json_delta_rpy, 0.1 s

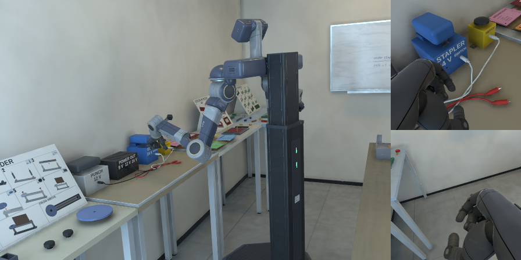R 264 -734 186, 68 -19 -71, -27 -96 0, 10, tips 17 29 106, 18 65 108, 6 43 74, -10 40 66, -21 39 59. L 489 255 109, -2 -45 -89, -99 12 -3, 15, tips 17 -26 106, 17 -67 108, 6 -43 74, -10 -40 66, -21 -39 60. Base. Camera -1038 1552 610, 68 -70 -20, -72 -69 -7

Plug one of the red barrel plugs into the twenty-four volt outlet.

{"left": {"position": {"x": 1.3, "y": -15.7, "z": -12.7}, "rotation": {"roll": -1.6, "pitch": -0.8, "yaw": -4.4}, "grip": 0.13, "thumb": {"thumb_x": 0.3, "thumb_y": -1.4, "thumb_z": -0.1}}}
